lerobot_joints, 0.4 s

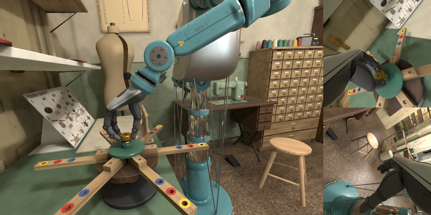R joints -31 49 -33 116 -129 81 28, 2 -254 79, 3 28 -96, -100 -4 -4, 96, tips 15 -12 123, 21 106 124, 4 106 125. L joints -36 63 9 96 62 -27 0, 315 517 164, 0 0 -100, -100 1 0, 23, tips 15 -28 124, 24 -66 126, 6 -66 125. Torso joints 539. Base. Camera 204 900 329, 2 -97 -24, -100 -1 -5
{"right_j1.pos": -30.6, "right_j2.pos": 49.0, "right_j3.pos": -33.3, "right_j4.pos": 116.0, "right_j5.pos": -128.5, "right_j6.pos": 81.2, "right_j7.pos": 28.4, "right_grip.pos": 100, "right_thumb_x.pos": 15.1, "right_thumb_y.pos": -12.0, "right_thumb_z.pos": 123.1, "right_index_x.pos": 21.2, "right_index_y.pos": 105.6, "right_index_z.pos": 124.2, "right_middle_x.pos": 4.1, "right_middle_y.pos": 106.3, "right_middle_z.pos": 125.3, "left_j1.pos": -36.1, "left_j2.pos": 62.6, "left_j3.pos": 9.0, "left_j4.pos": 95.6, "left_j5.pos": 62.0, "left_j6.pos": -26.9, "left_j7.pos": 0.4, "left_grip.pos": 24, "left_thumb_x.pos": 15.0, "left_thumb_y.pos": -27.8, "left_thumb_z.pos": 124.3, "left_index_x.pos": 23.8, "left_index_y.pos": -66.5, "left_index_z.pos": 125.9, "left_middle_x.pos": 6.2, "left_middle_y.pos": -65.9, "left_middle_z.pos": 124.9, "t1.pos": 538.5, "forward.pos": 0.0, "left.pos": 0.0, "turn_left.pos": 0.0}

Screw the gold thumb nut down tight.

{"right_j1.pos": -30.6, "right_j2.pos": 49.0, "right_j3.pos": -33.3, "right_j4.pos": 116.0, "right_j5.pos": -128.6, "right_j6.pos": 81.3, "right_j7.pos": 28.4, "right_grip.pos": 100, "right_thumb_x.pos": 15.0, "right_thumb_y.pos": -12.0, "right_thumb_z.pos": 123.1, "right_index_x.pos": 21.2, "right_index_y.pos": 105.6, "right_index_z.pos": 124.3, "right_middle_x.pos": 4.0, "right_middle_y.pos": 106.3, "right_middle_z.pos": 125.3, "left_j1.pos": -35.4, "left_j2.pos": 59.2, "left_j3.pos": 11.0, "left_j4.pos": 97.0, "left_j5.pos": 55.5, "left_j6.pos": -30.0, "left_j7.pos": 6.4, "left_grip.pos": 30, "left_thumb_x.pos": 14.8, "left_thumb_y.pos": -24.9, "left_thumb_z.pos": 124.4, "left_index_x.pos": 24.0, "left_index_y.pos": -69.6, "left_index_z.pos": 125.9, "left_middle_x.pos": 6.2, "left_middle_y.pos": -69.3, "left_middle_z.pos": 124.9, "t1.pos": 538.5, "forward.pos": 0.0, "left.pos": 0.1, "turn_left.pos": 0.0}
